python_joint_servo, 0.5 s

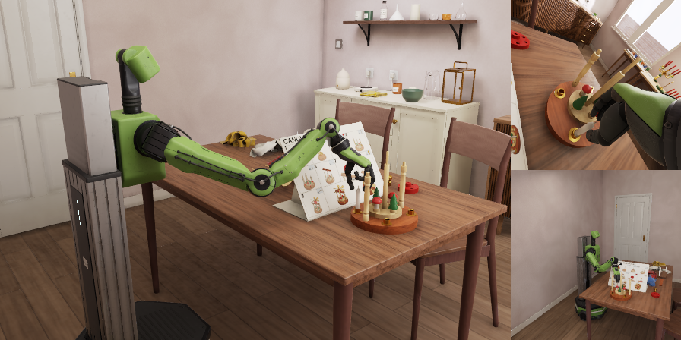R joints 55 36 71 -99 26, 605 -524 121, -5 -6 -100, 61 -80 1, 26, tips 16 26 124, 24 67 125, 7 67 125, -10 41 65. Torso joints 498. Base. Camera -583 -1589 672, 56 78 -30, 81 -59 -2
arm.servo_j([0.960, 0.629, 1.247, -1.722, 0.461])
arm.gripper.move(0.026)
arm.move_thumb(0.016, 0.026, 0.124)
arm.move_index(0.024, 0.067, 0.125)
arm.move_middle(0.007, 0.067, 0.125)
arm.move_ring(-0.010, 0.041, 0.065)
torso.move(0.498)
base.move(0.000, 0.000, 0.000)

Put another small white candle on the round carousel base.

arm.servo_j([1.236, 0.590, 1.139, -1.843, 0.269])
arm.move_middle(0.007, 0.068, 0.125)
base.move(0.000, 0.000, 0.001)
